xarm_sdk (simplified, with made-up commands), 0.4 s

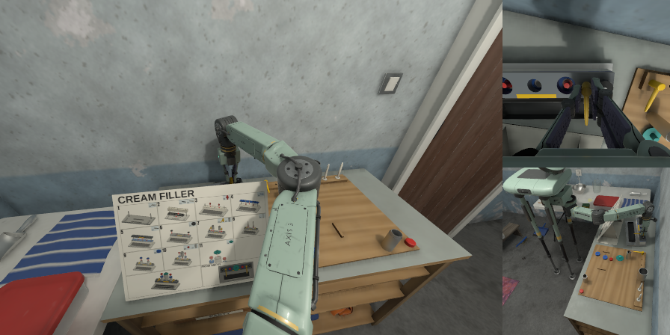R 880 -16 890, 6 0 -100, 17 -98 1, 15. Base. Head -9 34. Camera 242 -13 1362, 82 -12 -55, -15 -99 0
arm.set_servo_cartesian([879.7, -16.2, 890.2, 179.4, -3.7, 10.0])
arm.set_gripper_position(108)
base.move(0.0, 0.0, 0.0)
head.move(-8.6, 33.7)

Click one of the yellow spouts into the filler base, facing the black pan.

arm.set_servo_cartesian([879.5, -17.1, 874.0, 179.5, -3.3, 10.1])
arm.set_gripper_position(0)
base.move(0.0, -0.1, 0.0)
